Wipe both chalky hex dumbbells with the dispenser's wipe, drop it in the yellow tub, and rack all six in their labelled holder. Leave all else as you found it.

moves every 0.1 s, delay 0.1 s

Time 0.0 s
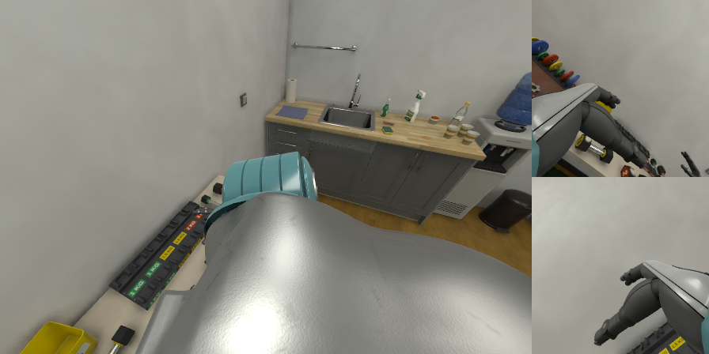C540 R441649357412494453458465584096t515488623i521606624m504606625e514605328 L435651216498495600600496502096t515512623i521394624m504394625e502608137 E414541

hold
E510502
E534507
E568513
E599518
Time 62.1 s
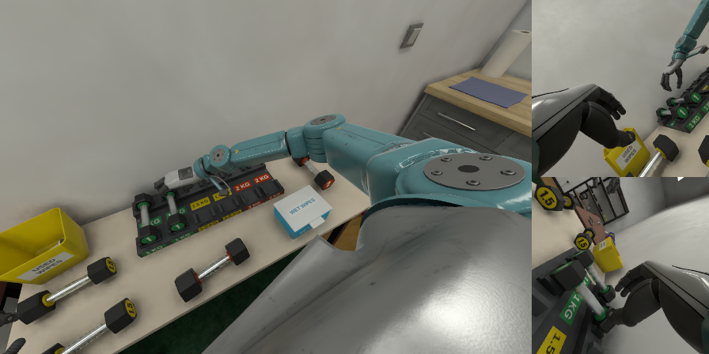C548 R426626347448583518419458459036t515521624i521572625m504572625e534569342 L389608257490567574509575434036t515479625i521428625m504427626e417576139 E457549

B503452472
B503444468
B503439465
B503437463
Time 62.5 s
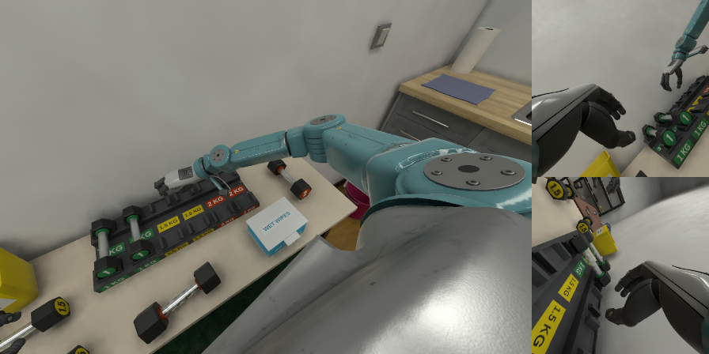C548 R426626347448583518419458459036t515521624i521572625m504572625e535569343 L389608257490567574509574434036t515479625i521428625m504427626e416576140 E457549

B503437463
B503441466
B503448470
B503457474
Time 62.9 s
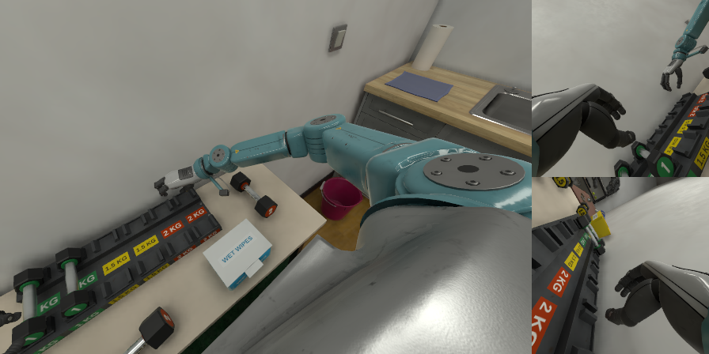C548 R425626347447583518419458459036t515521624i521572625m504572625e535569342 L389608256490567574509574434036t515479625i521428625m504427626e416576139 E457549

B502467480
B502479488
B501492495
hold
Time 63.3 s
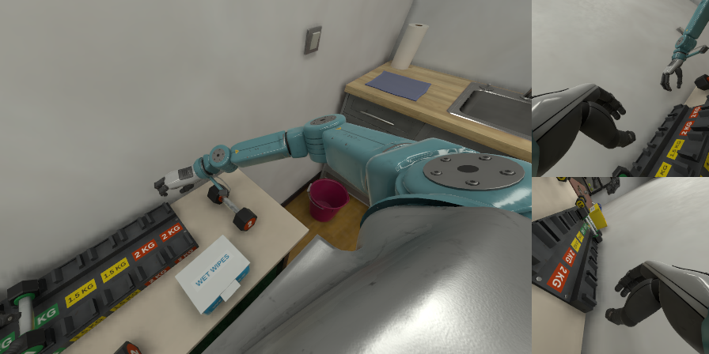C548 R425626347447583518419457459036t515521624i521572625m504572625e535569342 L389608256490567574509574434036t515479625i521428625m504427626e416576139 E457549

hold
hold
hold
hold
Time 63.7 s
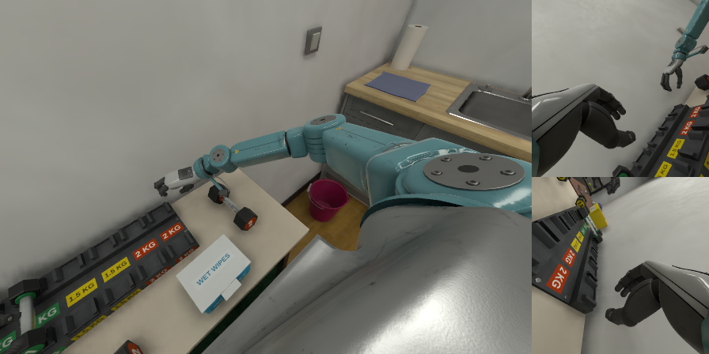C548 R425626347447583518419458459036t515521624i521572625m504572625e535569342 L389608256490567574509574434036t515479625i521428625m504427626e416576140 E457549

hold
E502500
E516500
E542500
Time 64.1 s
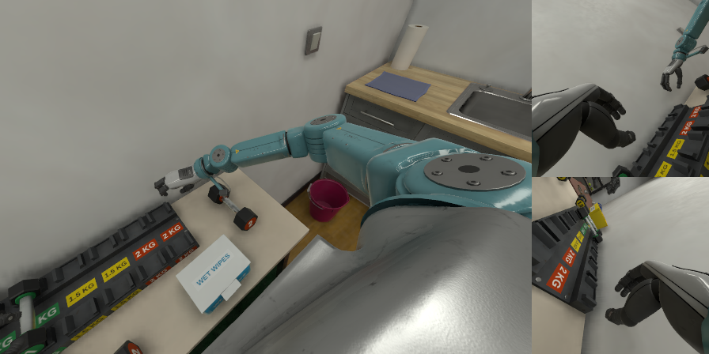C548 R427626348448583519418458460036t515521624i521572625m504572625e537569342 L389608258491567574508574434036t515479625i521428625m504427626e415576141 E458549

E575500
E606500
E630500
E643500
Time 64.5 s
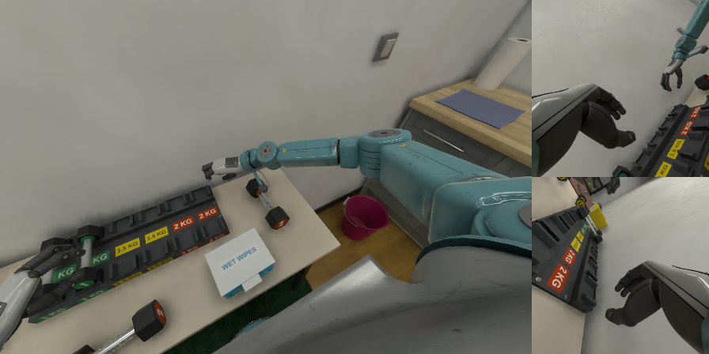C548 R478626367459583537410458495036t515521624i521572625m504572625e576569319 L408608299521567572482574436036t515479625i521428625m504427626e386576181 E481549

E644500
E633500
E610500
E578500
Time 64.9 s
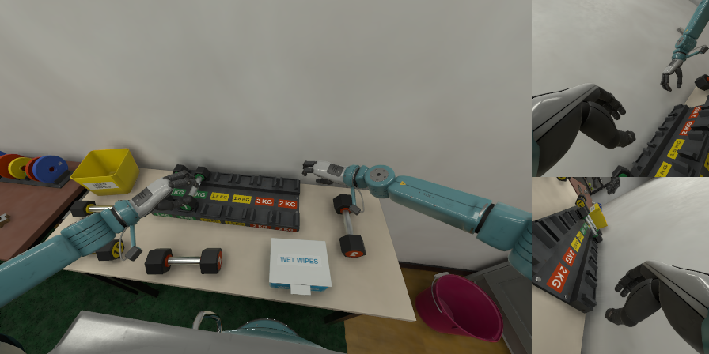C548 R556626357487583554422458546036t515521624i521572625m504572625e611569262 L460608339557567548449574457036t515479625i521428625m504427626e377576253 E514549

hold
hold
hold
hold
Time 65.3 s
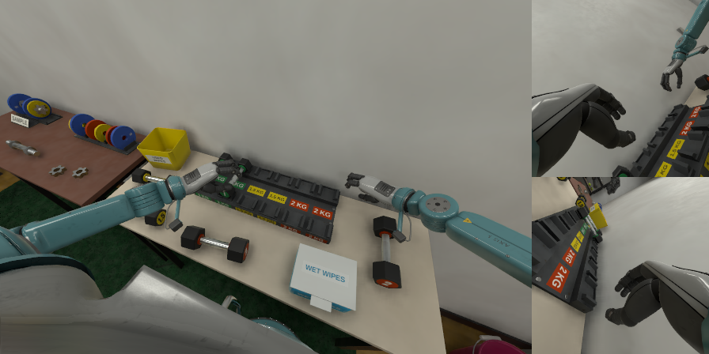C548 R574626347495583555430458557036t515521624i521572625m504572625e615569246 L476608344563567539443574465036t515479625i521428625m504427626e381576271 E523549

hold
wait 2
L500505499497497504500
L500510497495493508500
L500513495493490510500
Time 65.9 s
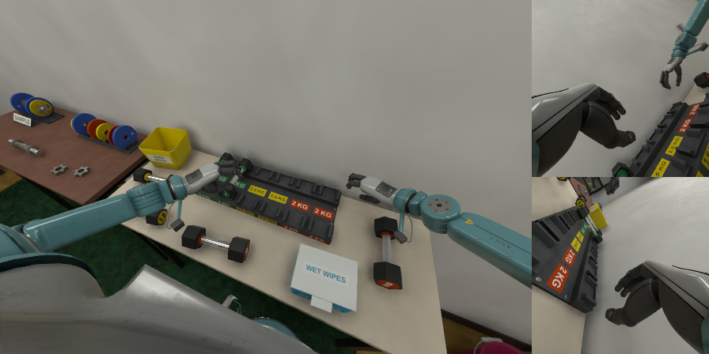C548 R574626347495583555430458557036t515521624i521572625m504572625e615569245 L476610344558572539441570459036t515479625i521428625m504427626e381575271 E523549

L499515494492489512500
L498517493491488513500
L498518492491487513500
L497518490492485512500
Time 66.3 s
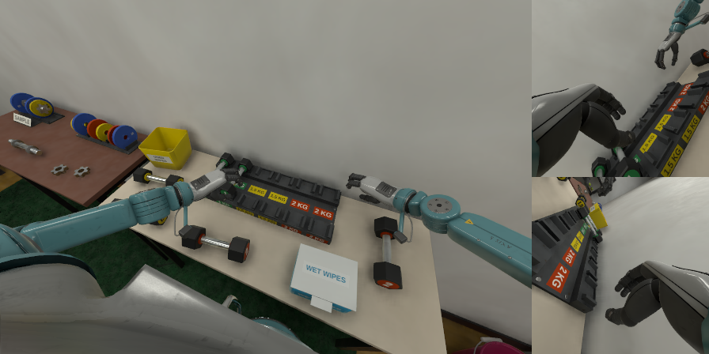C548 R574626347495583555430458557036t515521624i521572625m504572625e615569245 L475617341540583538439555444036t515479625i521428625m504427626e381575272 E523549

L496518487494485512500
L495519483496484511500
L493518480498483510500
L490517474501482508500e521529456
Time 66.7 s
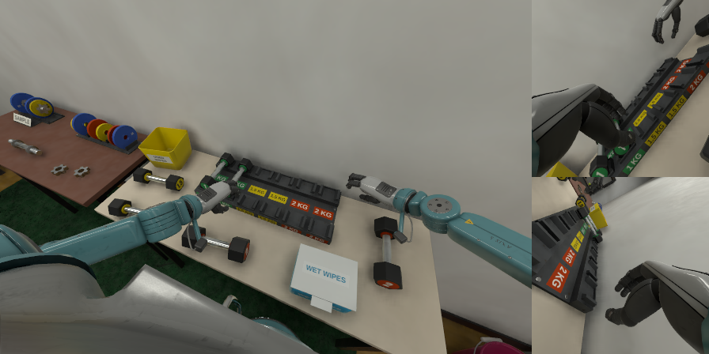C548 R574626347495583555430458557036t515521624i521572625m504572625e615569245 L472626334515591538447540425036t515479625i521428625m504427626e387587263 E523549

L488515469504482506500
L487512465509483503500
L485509463512484501500
L484507463514485500500e533491416
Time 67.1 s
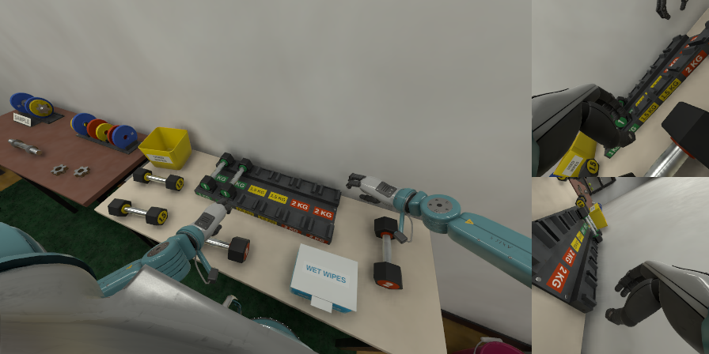C548 R574626347495583555430458557036t515521624i521572625m504572625e615569245 L466631321500587549465546419036t515479625i521428625m504427626e398593234 E523549

L485507464514487500500e535483426
L488506469512490500500e529483446
L491504477509492500500
L496502488506495500500
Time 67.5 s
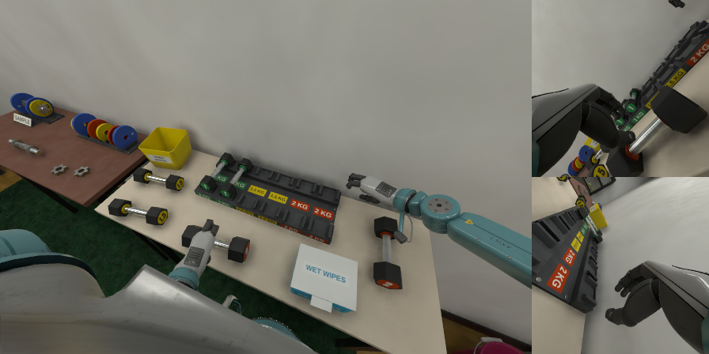C548 R574626347495583555430458557036t515521624i521572625m504572625e615569245 L461632309492578561477559422036t515479625i521428625m504427626e408588213 E523549

L498500496
hold
hold
hold
L501510503
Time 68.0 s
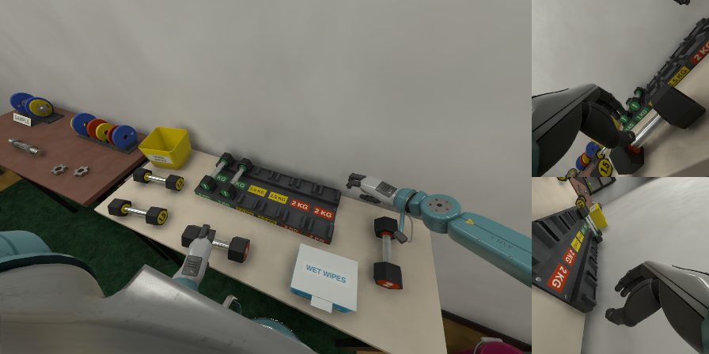C548 R574626347495583555430458557036t515521624i521572625m504572625e615568245 L460632307490576564479561424036t515479625i521428625m504427626e410586210 E523549

L502520506
L503526508
L504527510t500496500i500501501m500504500
L503523510t500494500i500503501m500506500
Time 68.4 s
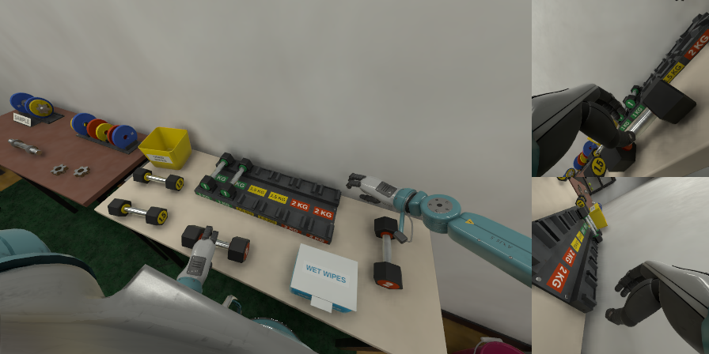C548 R574626347495583555430458557036t515521624i521572625m504572625e615568245 L461639309490576564479562424036t515479625i521428625m504427626e411590213 E523549

L502517509t500494500i500504501
L501509506t500495500i500506500m500506500
Lt500495500i500507500m500506500
Lt500495500i500508500m500506500
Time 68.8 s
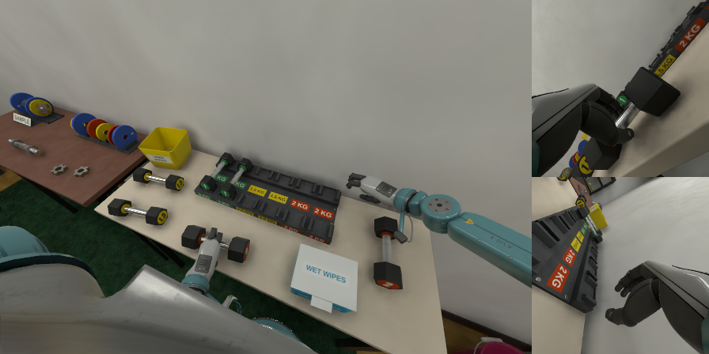C548 R574626347495583555430458557036t515521624i521572625m504572625e615568245 L462647313490576564479562424023t515472625i521433626m504434626e413594217 E523549

Li500507499m500501499
Lt500501500i500507500
Lt500494498i500505498m500505498
Lt501483494i499512496m500509497
Lt503472489i499518492m500512496
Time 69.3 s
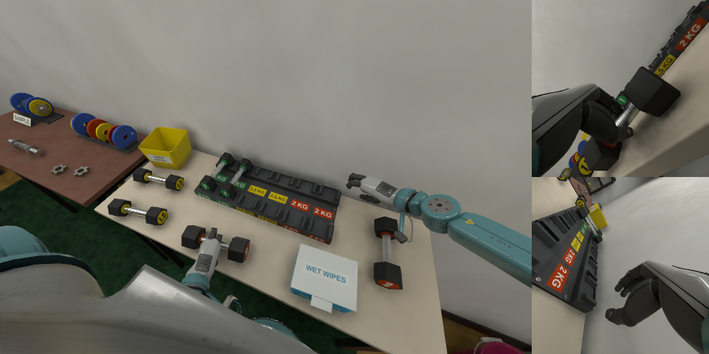C548 R574626347495583555430458557036t515521624i521572625m504572625e615568245 L462647313490576564479561424017t515469624i521439626m504436626e413594217 E523549

Lt503470488i499520492m500512495
L501491499t503472488i499519492
L502477500500501500500
L508467504502505499500i498517493e490493500
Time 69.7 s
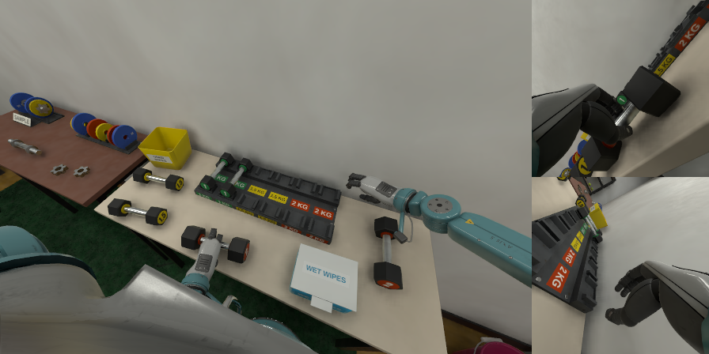C548 R574626347495583555430458557036t515521624i521572625m504572625e615568245 L462646312490577563479560423014t516470625i522442625m504439625e413594216 E523549

L516463509503512499500t502467487i499516493e483495510
L523467510503517499500
L526476512503519499500
L527484513503520499500
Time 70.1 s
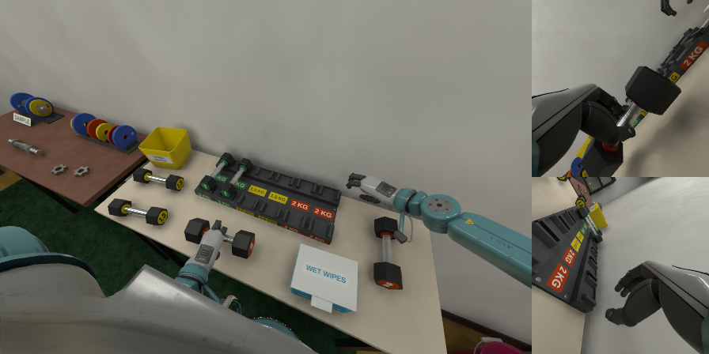C548 R574626347495583555430458557036t515521624i521572625m504572625e615569245 L468636316500575566469563429014t518473625i523445624m504443623e408593220 E523549

L527490513503520500500
L526491514503520500500
L526491514502520499500e485505544
L526491514502521499500e485502550
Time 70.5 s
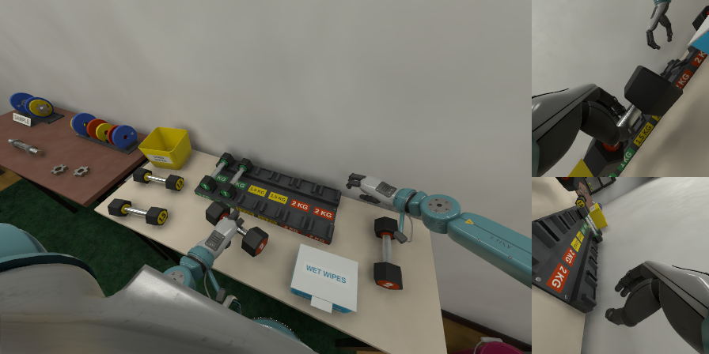C548 R574626347495583555430458557036t515521624i521572625m504572625e615569245 L481632323522572566449566445014t518473625i523445624m504443623e401597237 E523549

L526491514502520500500e485499555
L526490514501520501500e487495559
L526490514501520501500e490492562
L526490514501520501500e494489564
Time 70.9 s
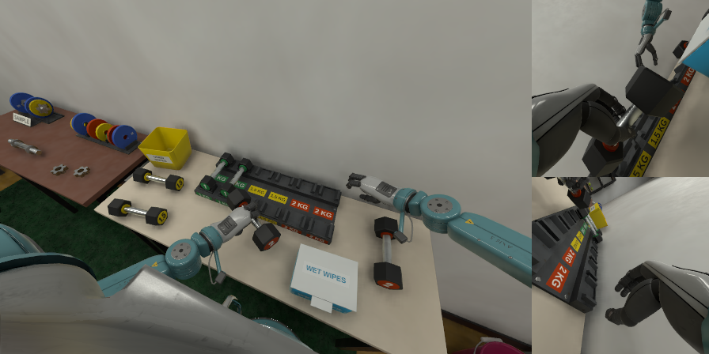C548 R574626347495583555430458557036t515521624i521572625m504572625e615569245 L494630329540571558435567464014t518473625i523445624m504443623e397597259 E523549

L525490515500520502500e498485565
L525489516500520503500e503482564
L525489517500520503500e508480562
L526489516500520503500e514479560
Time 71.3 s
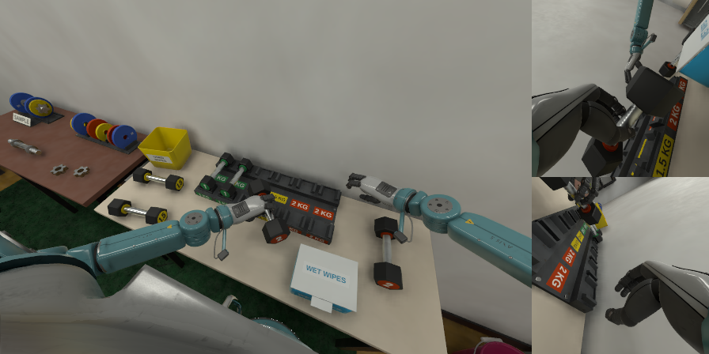C548 R574626347495583555430458557036t515521624i521572625m504572625e615568245 L505628335553572545425565485014t518473625i523445624m504443623e399591284 E523549

L526488517500520503500
L527488517499521505500
L526488519500520505500
L526487518500519505500
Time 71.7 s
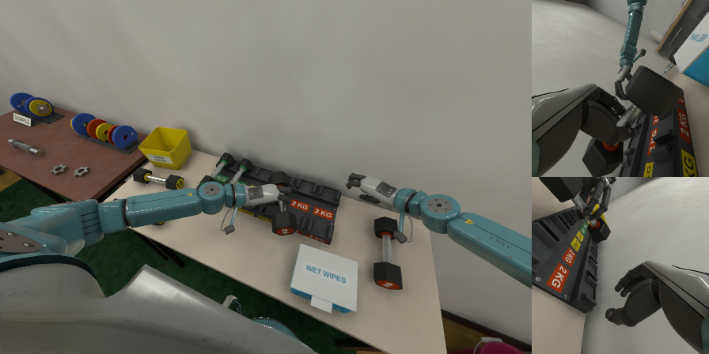C548 R574626347495583555430458557036t515521624i521572625m504572625e615569245 L515627340560574531421562504014t518473625i523445624m504443623e405586300 E523549

L527487517500519505500
L528489518500519505500
L528494518500519505500
L523502515500516504500
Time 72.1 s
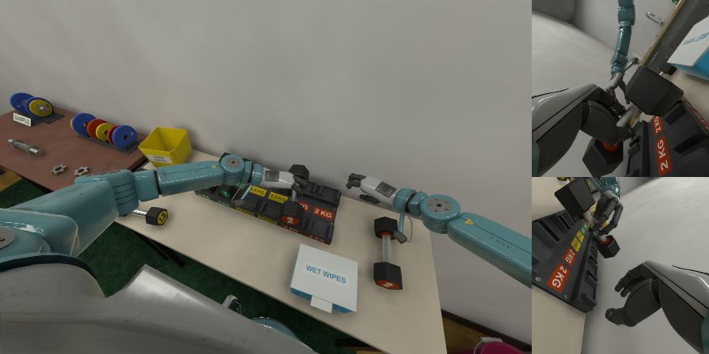C548 R574626347495583555430458557036t515521624i521572625m504572625e615569245 L527625346561578513422556526014t518473625i523445624m504443623e421581314 E523549

L514511509500510502500
L505513504500504501500
hold
L500495500
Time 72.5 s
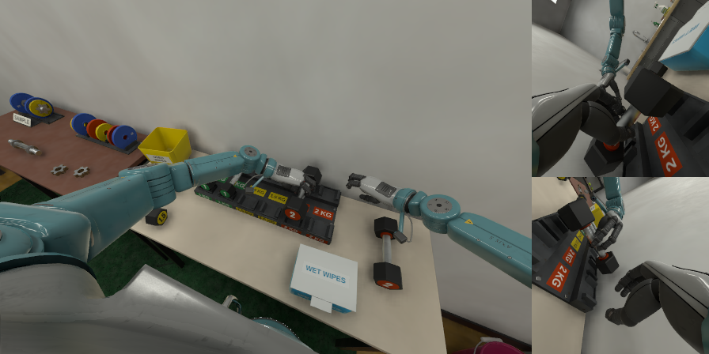C548 R574626347495583555430458557036t515521624i521572625m504572625e615569245 L534632350559581503425554538014t518473625i523445624m504442624e438582317 E523549

hold
hold
L498498500502499504500
L498502500504498507500
